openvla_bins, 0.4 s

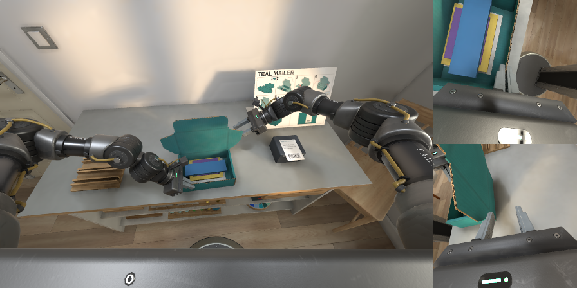R 96 -57 720, -82 43 39, -13 -79 60, 46. L -101 166 634, 54 45 71, 13 79 -60, 2. Base. Head 0 53. Camera 664, 0 -61 -80

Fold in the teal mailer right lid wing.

119 158 110 128 128 128 106 128 128 128 128 128 128 0 128 128 128 128 128
